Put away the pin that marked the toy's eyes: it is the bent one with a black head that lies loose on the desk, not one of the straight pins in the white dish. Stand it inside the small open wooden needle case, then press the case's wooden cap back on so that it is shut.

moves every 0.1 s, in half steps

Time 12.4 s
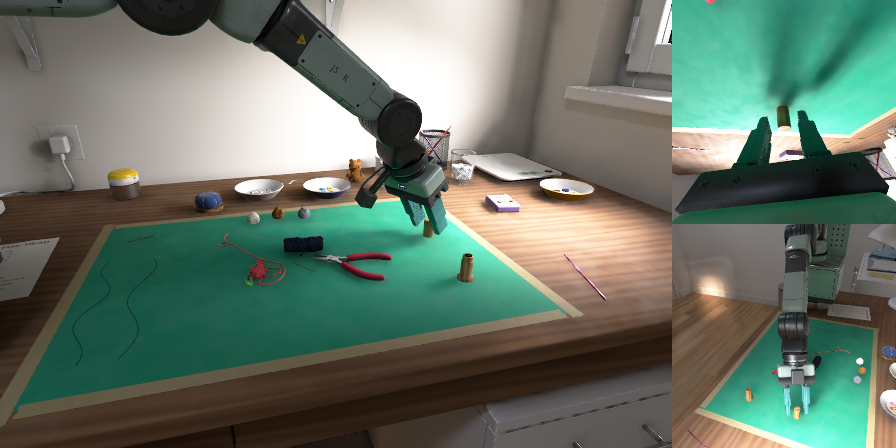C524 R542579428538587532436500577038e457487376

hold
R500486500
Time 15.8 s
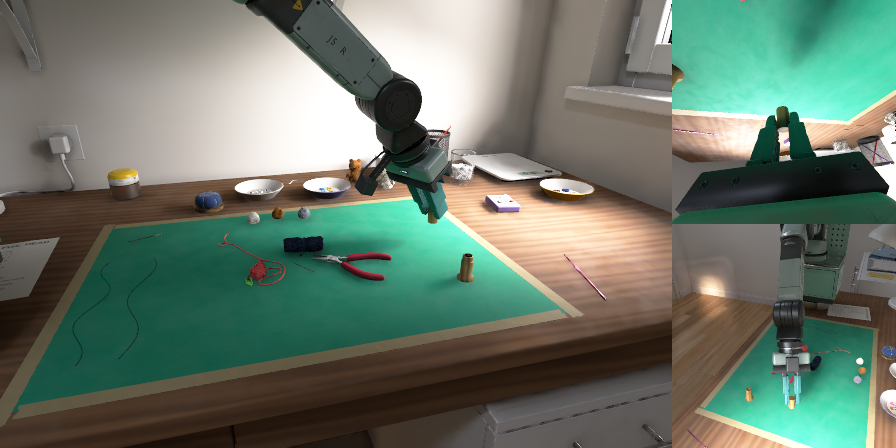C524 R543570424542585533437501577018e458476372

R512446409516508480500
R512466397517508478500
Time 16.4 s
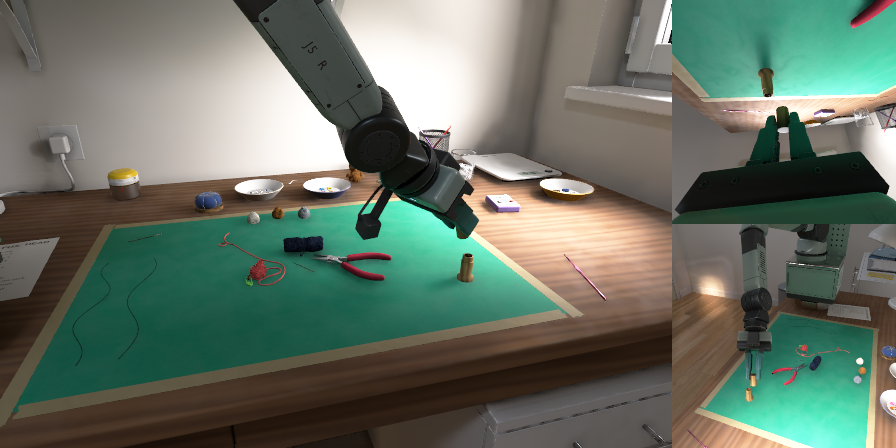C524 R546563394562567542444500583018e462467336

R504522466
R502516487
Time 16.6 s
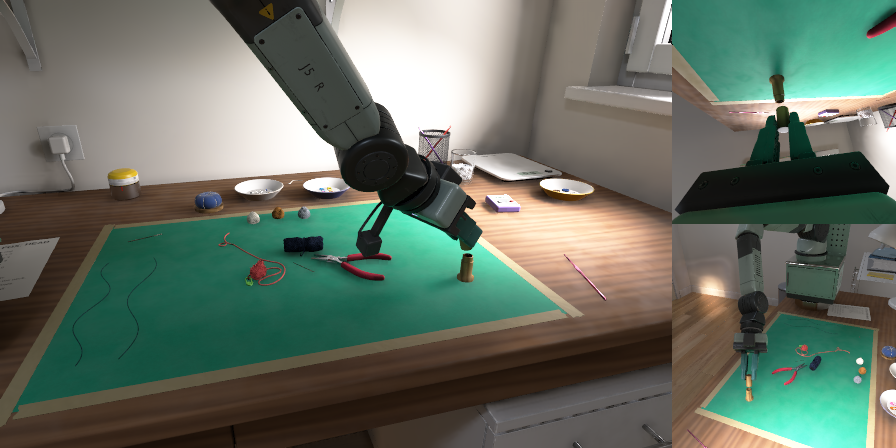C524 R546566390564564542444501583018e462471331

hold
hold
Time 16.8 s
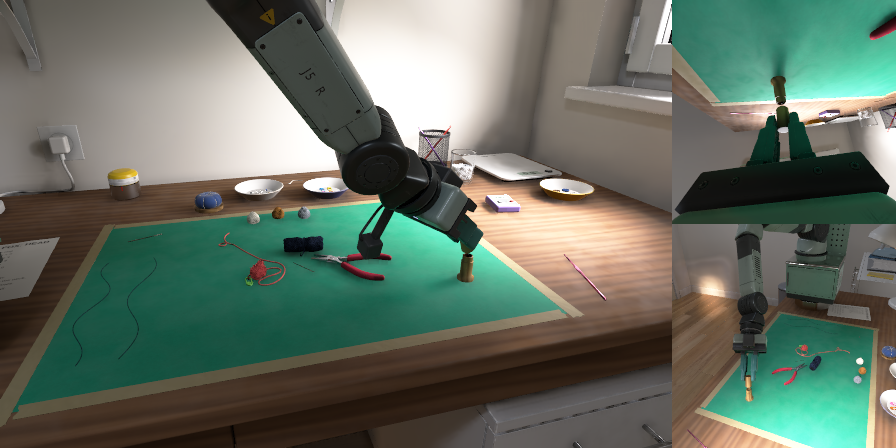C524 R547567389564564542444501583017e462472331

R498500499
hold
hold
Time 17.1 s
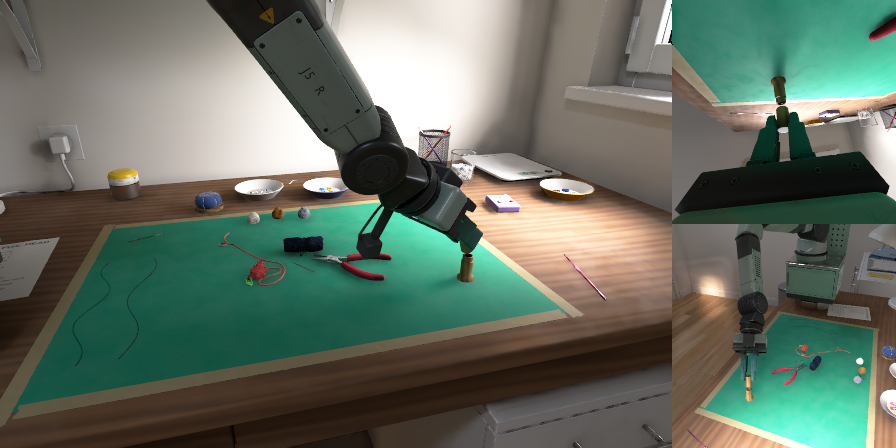C524 R546567389564564542444501583017e462471331

hold
R502504501
R502508501
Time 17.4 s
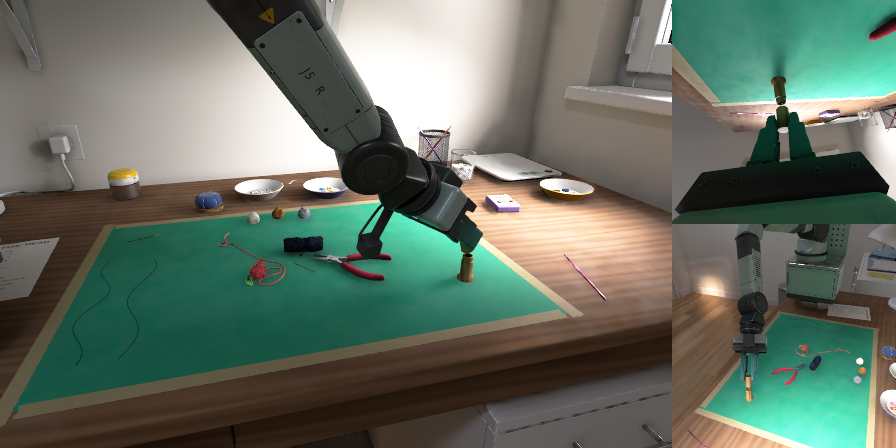C524 R547567389564564542444501583017e462472331

R502512501503500499500
R502510501
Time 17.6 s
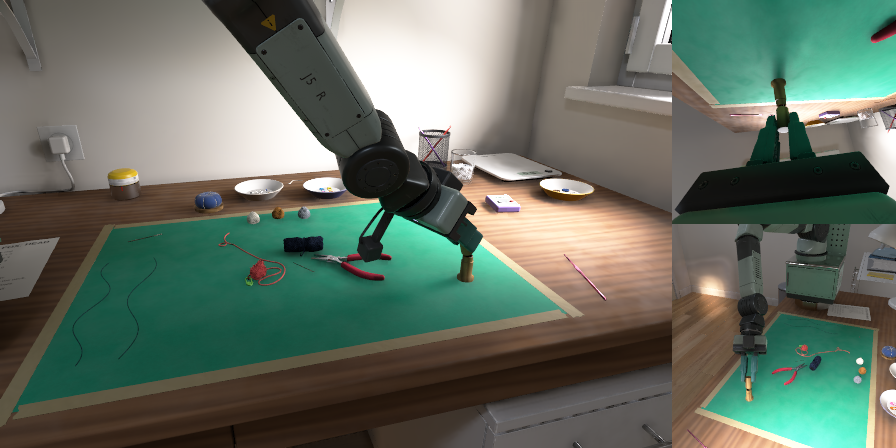C524 R547568390564564543444500583017e462473330

R500508500
R502504501499500502500
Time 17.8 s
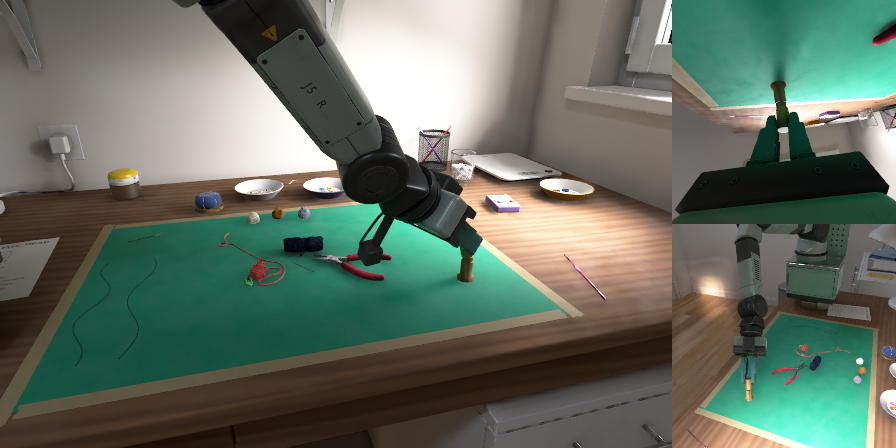C524 R547569390564564543444500583017e462474330

R505504503
R507502505494500508500
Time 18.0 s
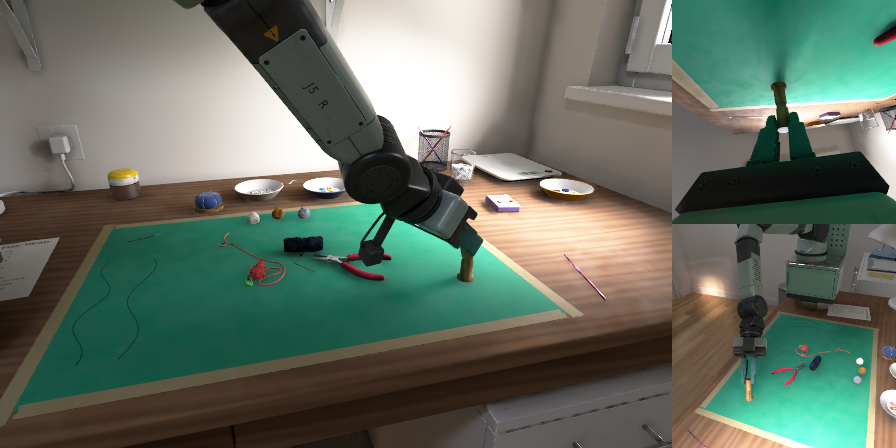C524 R547569390563564543444500583017e463474331

R505504503489500517500
R507502505485500521500
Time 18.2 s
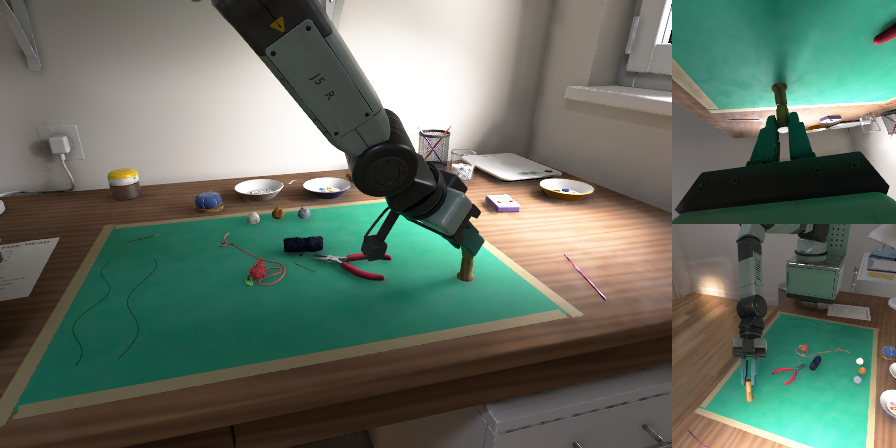C524 R548570390561568541444500583017e463473335

R507502505483500525500
R505502503483500525500
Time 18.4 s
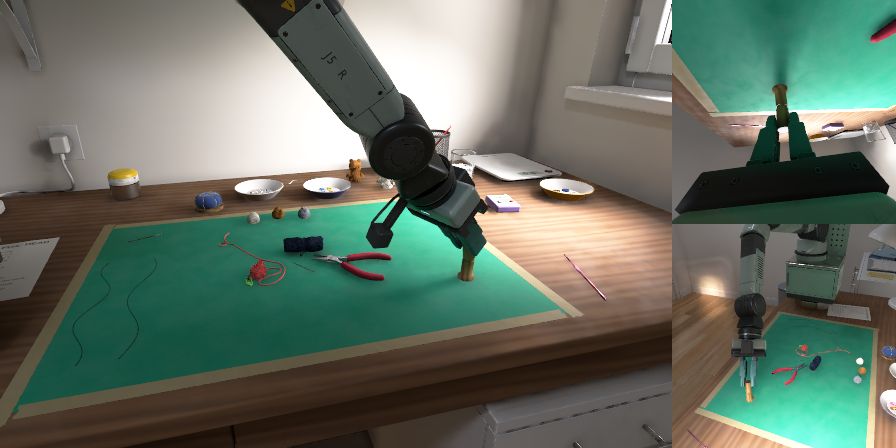C524 R548570391555575538444499583017e463471342

R503502502483500522500
R502504501486500517500
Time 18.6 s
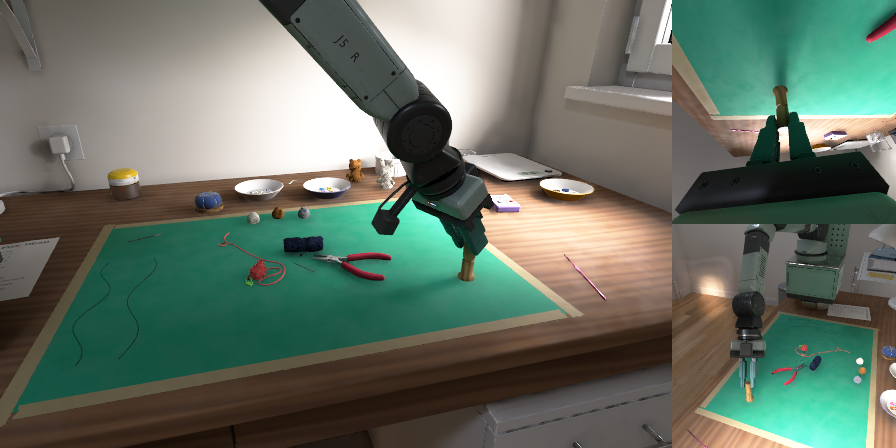C524 R549570391546583532444500583017e462471348

R500506500492500512500
R500504500497500505500
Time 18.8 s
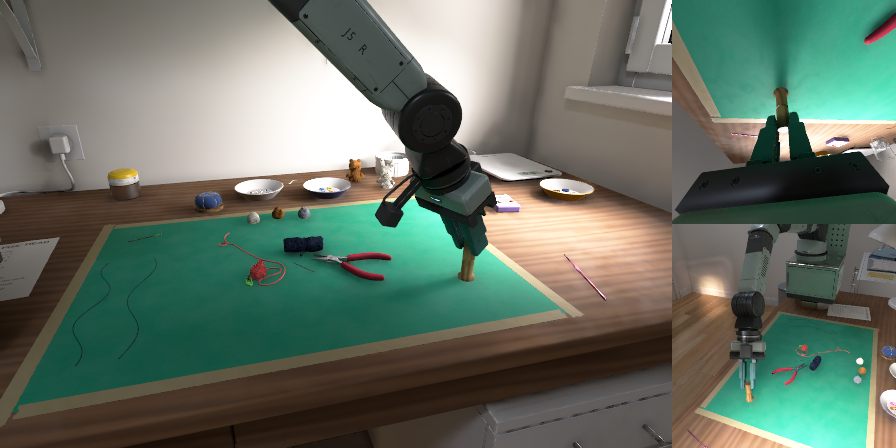C524 R549571391543585529444500583017e462473350

R500502500499500502500
hold
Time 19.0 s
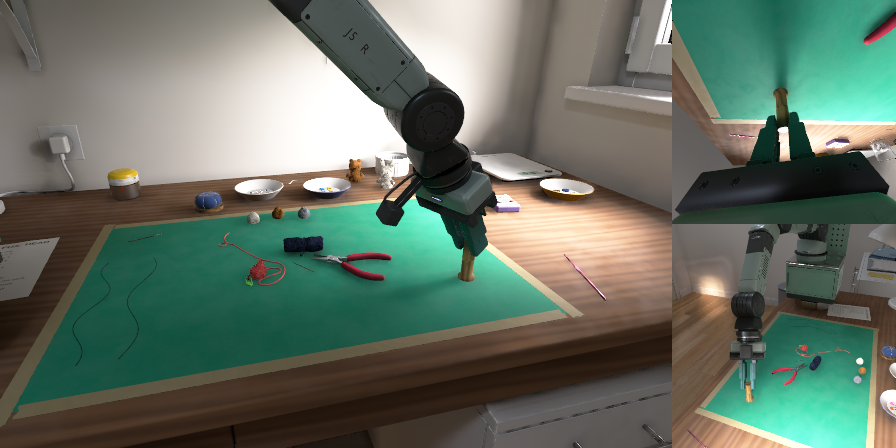C524 R549571391542586528444500583017e462473351

hold
hold
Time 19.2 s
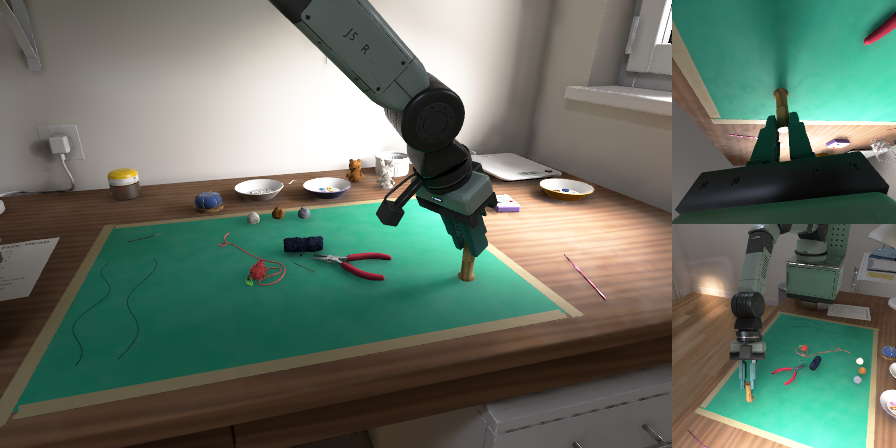C524 R549571391542586528444500583017e462473351

R500504500
R500508500
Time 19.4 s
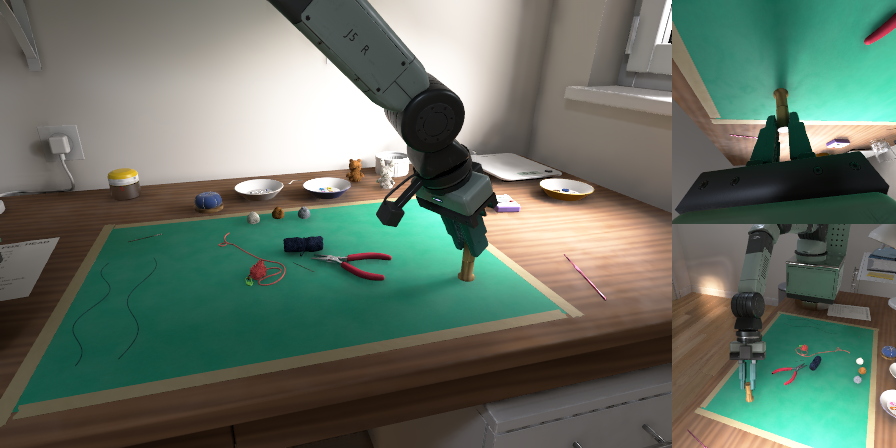C524 R549571391542586529444500583017e462473351

R500512500
R498516499
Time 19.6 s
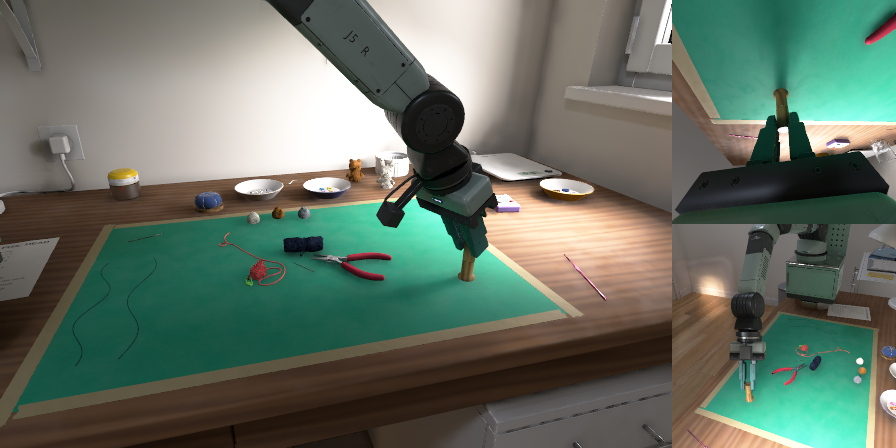C524 R549571391542586529444500583017e462473351

R498516499
R498516499
R498514499
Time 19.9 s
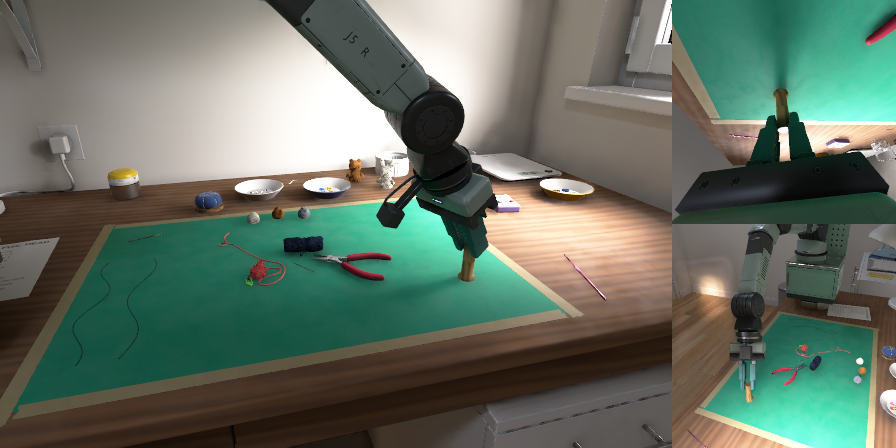C524 R549571391542586529444500583017e462473351

R498508499
R498504499
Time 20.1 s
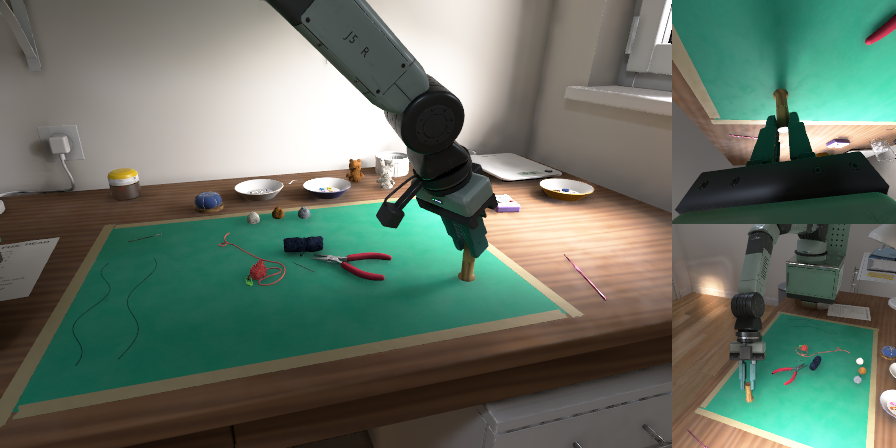C524 R549571391542586529444500583017e462473351

hold
R498502499
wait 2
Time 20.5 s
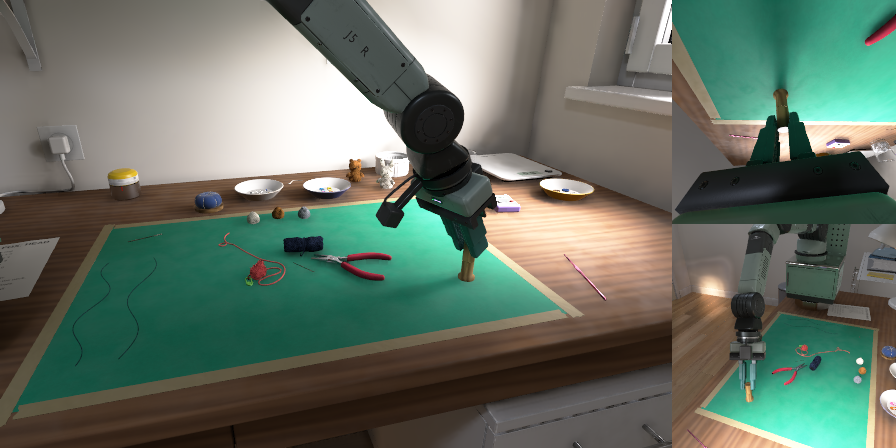C524 R549571391542586529444500583017e462473351

R500502500499500502516
hold
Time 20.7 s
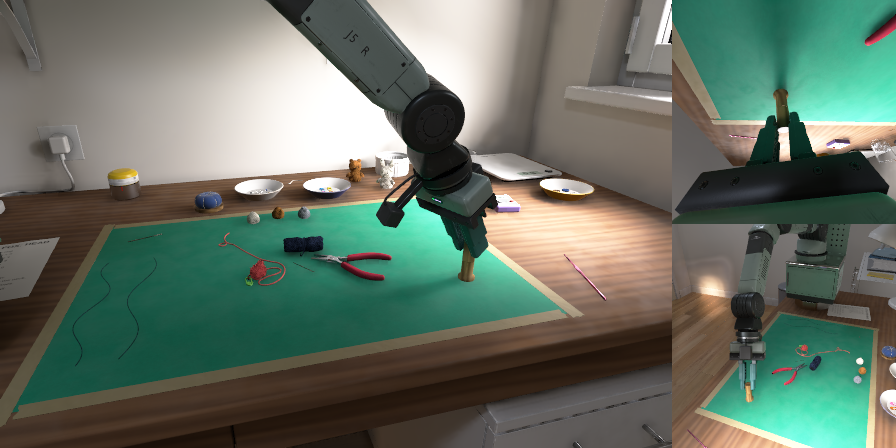C524 R549571391542586528444500583018e462473351

hold
hold
hold
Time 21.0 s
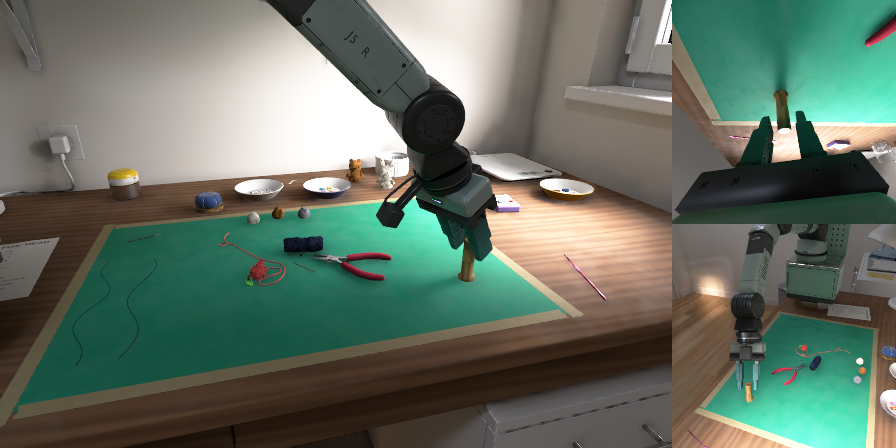C524 R549572391541587528444500583033e462474351

R497486498
R493468495
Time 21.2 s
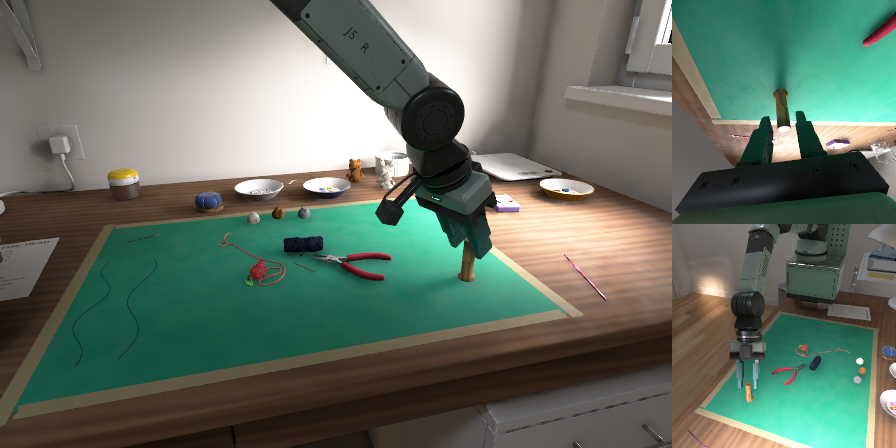C524 R549570391541587528444500583033e462473351

R485446490
R475434483
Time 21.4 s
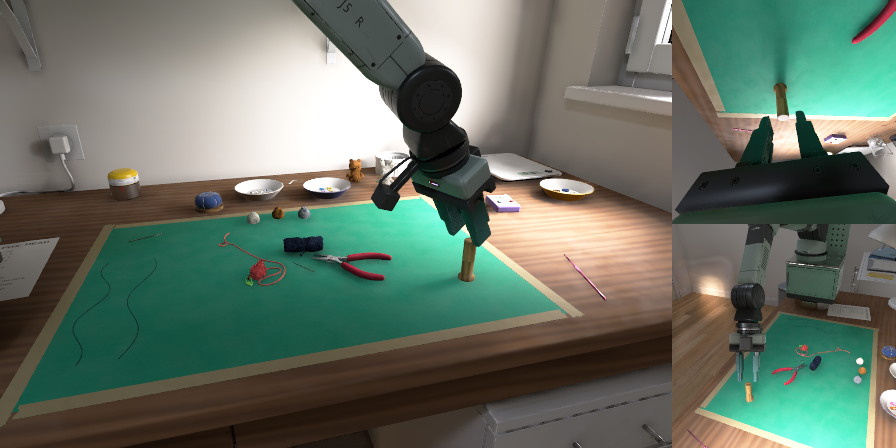C524 R547564389542587528444500583033e461467350

R472436481
R472448481
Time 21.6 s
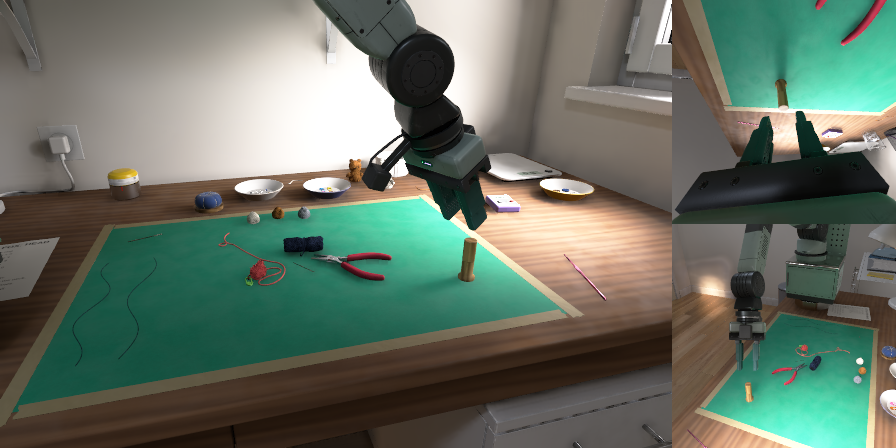C524 R543557387542586528444500583033e459459348

R479462485
R485478490
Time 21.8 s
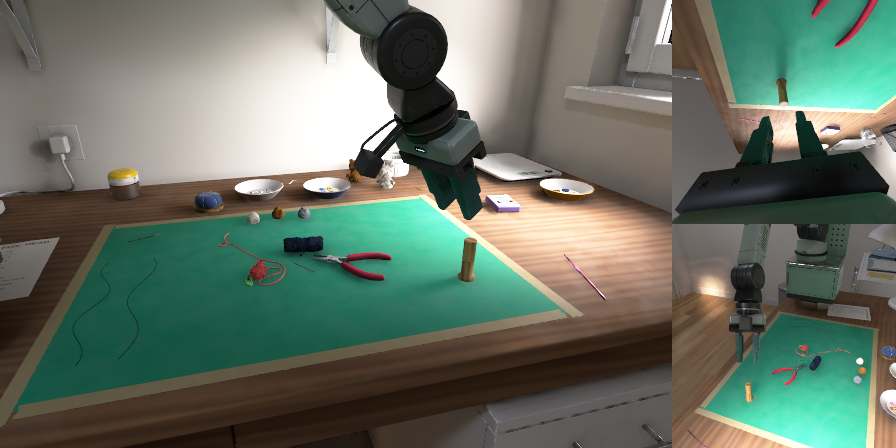C524 R541554386542586528444500583033e457453346

R492490497
R498496499
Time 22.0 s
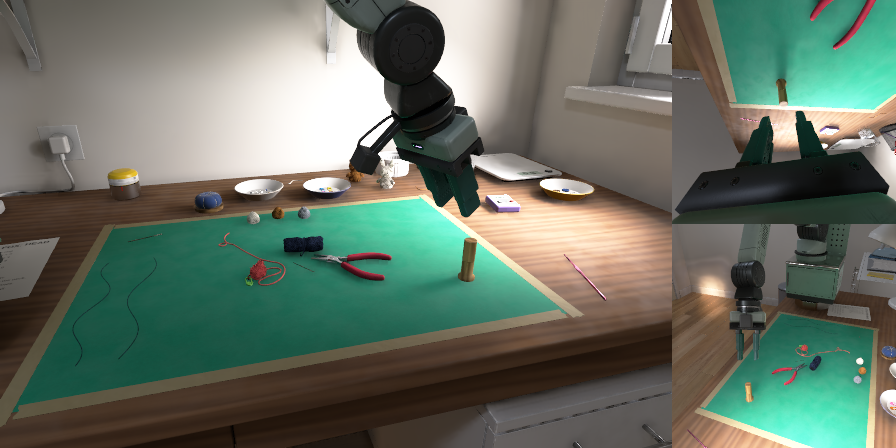C524 R541553386541587528444500583033e456452345

hold
hold
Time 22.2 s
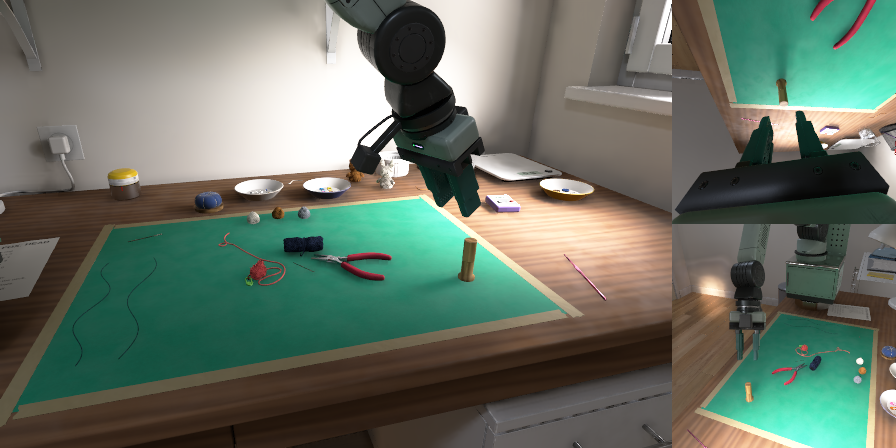C524 R541553385541587528444500583033e456452345

hold
hold
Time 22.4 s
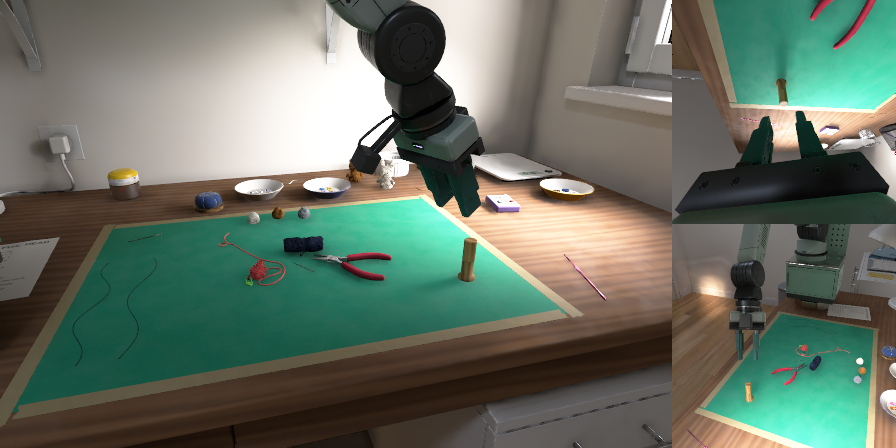C524 R541553385541587528444500583033e456452345

hold
hold
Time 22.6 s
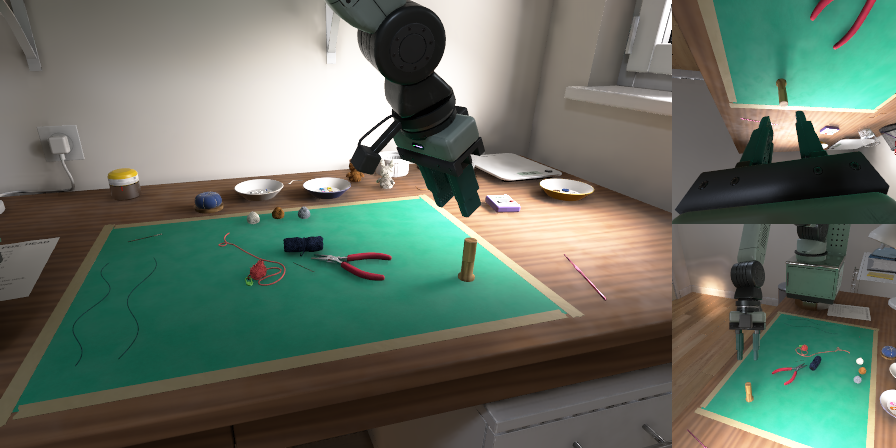C524 R541553385541587528444500583033e456452345

hold
hold
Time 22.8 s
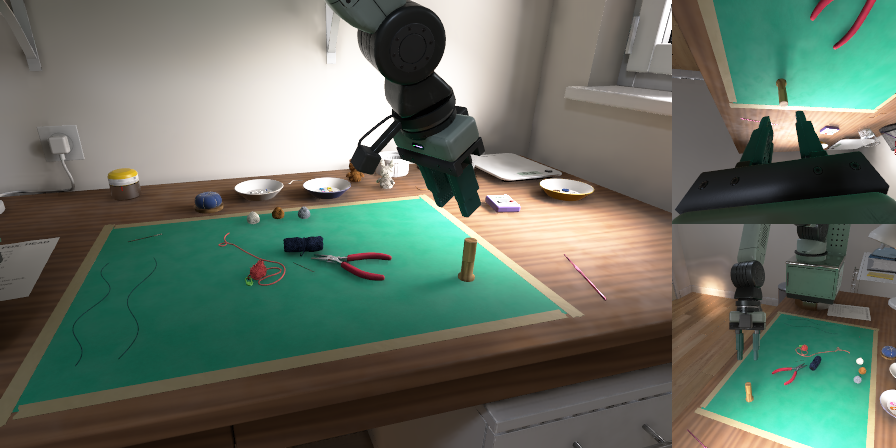C524 R541553385541587528444500583033e456452345

done
